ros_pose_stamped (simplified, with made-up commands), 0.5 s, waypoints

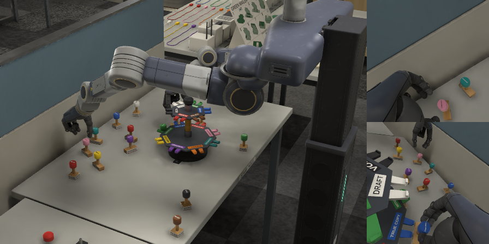R 481 -164 89, -11 17 -98, 86 51 -1, 17, tips 15 29 124, 24 61 126, 7 60 125, -10 42 56, -22 42 51. L 681 135 100, -2 -20 -98, -100 6 0, 41, tips 15 -19 124, 23 -74 125, 7 -75 126, -10 -40 66, -21 -39 60. Base. Camera -366 1414 1005, 41 -78 -47, -89 -46 1
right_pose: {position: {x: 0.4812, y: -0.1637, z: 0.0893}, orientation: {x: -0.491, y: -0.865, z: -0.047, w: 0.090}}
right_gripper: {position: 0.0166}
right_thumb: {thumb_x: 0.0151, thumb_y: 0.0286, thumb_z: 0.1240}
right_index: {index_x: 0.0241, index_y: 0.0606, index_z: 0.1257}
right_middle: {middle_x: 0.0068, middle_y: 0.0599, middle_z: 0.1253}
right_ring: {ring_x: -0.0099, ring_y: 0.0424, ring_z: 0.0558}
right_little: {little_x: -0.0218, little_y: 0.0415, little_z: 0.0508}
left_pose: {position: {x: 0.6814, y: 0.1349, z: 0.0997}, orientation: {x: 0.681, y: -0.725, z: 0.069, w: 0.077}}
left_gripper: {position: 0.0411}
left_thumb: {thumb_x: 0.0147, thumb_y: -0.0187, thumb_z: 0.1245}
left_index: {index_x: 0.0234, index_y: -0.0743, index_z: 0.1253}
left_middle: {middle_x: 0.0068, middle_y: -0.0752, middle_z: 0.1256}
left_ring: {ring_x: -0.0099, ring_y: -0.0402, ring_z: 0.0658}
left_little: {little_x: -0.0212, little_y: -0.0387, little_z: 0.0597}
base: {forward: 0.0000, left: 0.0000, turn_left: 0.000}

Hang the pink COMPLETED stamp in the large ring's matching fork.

right_pose: {position: {x: 0.4811, y: -0.1637, z: 0.0892}, orientation: {x: -0.491, y: -0.865, z: -0.048, w: 0.090}}
right_gripper: {position: 0.0021}
right_thumb: {thumb_x: 0.0171, thumb_y: 0.0416, thumb_z: 0.1210}
right_index: {index_x: 0.0226, index_y: 0.0530, index_z: 0.1234}
right_middle: {middle_x: 0.0060, middle_y: 0.0538, middle_z: 0.1227}
right_ring: {ring_x: -0.0099, ring_y: 0.0434, ring_z: 0.0558}
right_little: {little_x: -0.0210, little_y: 0.0407, little_z: 0.0515}
left_pose: {position: {x: 0.6864, y: 0.1410, z: 0.0989}, orientation: {x: 0.703, y: -0.703, z: 0.071, w: 0.075}}
left_gripper: {position: 0.0413}
left_thumb: {thumb_x: 0.0148, thumb_y: -0.0182, thumb_z: 0.1245}
left_middle: {middle_x: 0.0067, middle_y: -0.0752, middle_z: 0.1256}
left_ring: {ring_x: -0.0100, ring_y: -0.0401, ring_z: 0.0655}
left_little: {little_x: -0.0209, little_y: -0.0388, little_z: 0.0597}
base: {forward: -0.0002, left: -0.0001, turn_left: 0.000}
